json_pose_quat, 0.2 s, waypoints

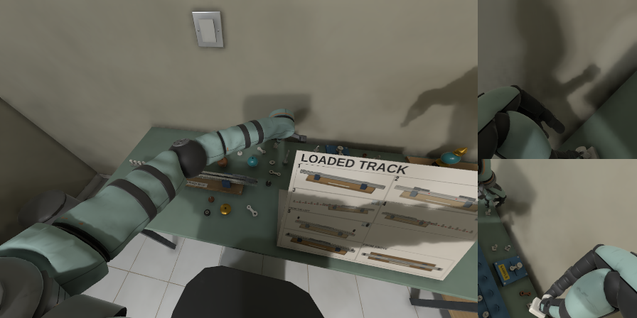R 468 -410 355, 0 0 -100, 92 39 0, 0, tips 13 34 104, 14 44 105, 5 37 52. L 676 -37 62, 10 0 -99, -99 0 -10, 13, tips 12 -21 104, 13 -58 105, 6 -36 63. Base. Head 11 41. Camera 165 15 539, 61 15 -78, 20 -98 -4
{"right": {"position": [0.468, -0.410, 0.355], "rotation": [0.000, -0.554, -0.832, -0.002], "gripper": 0.000, "thumb": [0.013, 0.034, 0.104], "index": [0.014, 0.044, 0.105], "middle": [0.005, 0.037, 0.052]}, "left": {"position": [0.676, -0.037, 0.062], "rotation": [0.035, -0.707, 0.705, -0.037], "gripper": 0.013, "thumb": [0.012, -0.021, 0.104], "index": [0.013, -0.058, 0.105], "middle": [0.006, -0.036, 0.063]}, "base": [0.000, 0.000, 0.000], "head": [0.199, 0.720]}

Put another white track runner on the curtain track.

{"right": {"thumb": [0.014, 0.041, 0.102], "index": [0.015, 0.038, 0.103]}, "left": {"position": [0.677, -0.035, 0.056], "rotation": [0.037, -0.696, 0.716, -0.033], "gripper": 0.010, "thumb": [0.012, -0.024, 0.104], "index": [0.013, -0.057, 0.105], "middle": [0.006, -0.036, 0.062]}, "head": [0.198, 0.720]}
